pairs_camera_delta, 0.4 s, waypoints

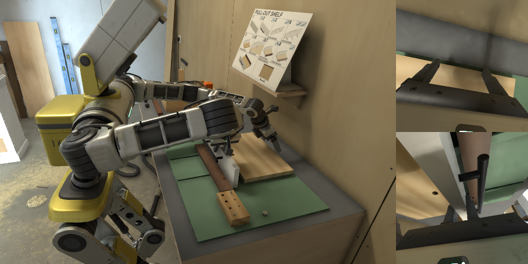R 84 67 1005, -16 53 83, -96 12 -26, 18. L 319 49 1075, 48 68 55, 29 46 -84, 100. Base. Camera 1431, 2 -88 -48

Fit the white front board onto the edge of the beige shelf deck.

R: position x=+0 y=-1 z=-1 rotation rx=+0.0 ry=-0.1 rz=+0.1 grip=-18 | L: position x=+23 y=-2 z=+7 rotation rx=+0.4 ry=+0.4 rz=-0.1 | base forward=+0 left=+0 turn_left=+0.0
